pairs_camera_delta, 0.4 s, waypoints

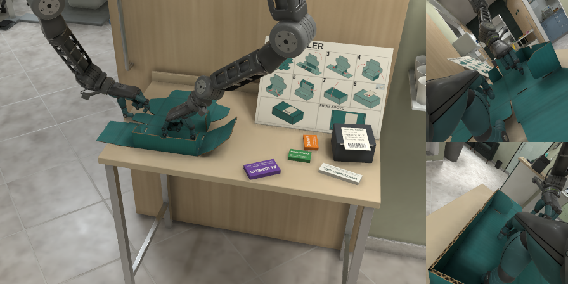R -113 -14 1704, 1 81 59, -97 -13 19, 49, tips 16 2 124, 15 88 124, 6 43 74, -10 41 66. L -256 -95 1809, 45 78 43, -86 25 44, 29, tips 16 -16 107, 16 -75 108, 6 -44 74, -10 -40 66. Base. Camera 1807, -1 -81 -59

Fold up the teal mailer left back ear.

R: position x=+5 y=+13 z=+5 rotation rx=+0.0 ry=-0.1 rz=-0.3 grip=-15 thumb thumb_x=+0 thumb_y=+14 thumb_z=+0 index index_x=+0 index_y=-5 index_z=+1 middle middle_x=+0 middle_y=+0 middle_z=+0 ring ring_x=+0 ring_y=+0 ring_z=+0 | L: position x=+19 y=-18 z=-19 rotation rx=-0.3 ry=+1.0 rz=-1.2 grip=-6 thumb thumb_x=+0 thumb_y=-6 thumb_z=-2 index index_x=+0 index_y=+0 index_z=-1 middle middle_x=+0 middle_y=+0 middle_z=+0 ring ring_x=+0 ring_y=+0 ring_z=-1 | base forward=+0 left=+0 turn_left=+0.0
